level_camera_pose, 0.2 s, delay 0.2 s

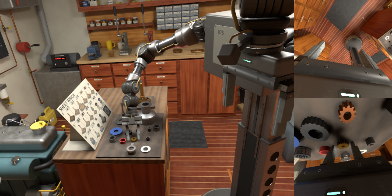R -140 746 1013, 1 84 -54, 100 0 3, 46. L 178 228 363, 0 100 0, -39 0 92, 110. Base. Camera 771, -4 44 89, 100 9 0
R465687503501584446600500503046 L544557341500600500461500592110 B500500500

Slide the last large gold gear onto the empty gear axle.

R465685504501584446600500503026
